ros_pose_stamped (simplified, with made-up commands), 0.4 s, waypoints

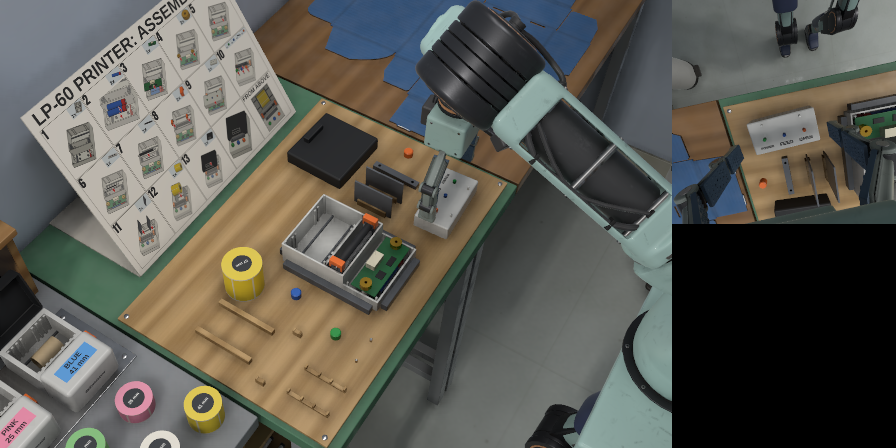R 437 -207 52, 0 0 -100, -5 100 0, 132. Base. Camera 120 628 1093, 32 -52 -79, -85 -53 0
pose: {position: {x: 0.4370, y: -0.2072, z: 0.0515}, orientation: {x: -0.023, y: 1.000, z: 0.000, w: 0.000}}
gripper: {position: 0.1323}
base: {forward: 0.0000, left: 0.0000, turn_left: 0.000}

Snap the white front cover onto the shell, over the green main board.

pose: {position: {x: 0.4361, y: -0.2063, z: 0.0164}, orientation: {x: -0.019, y: 1.000, z: -0.001, w: 0.000}}
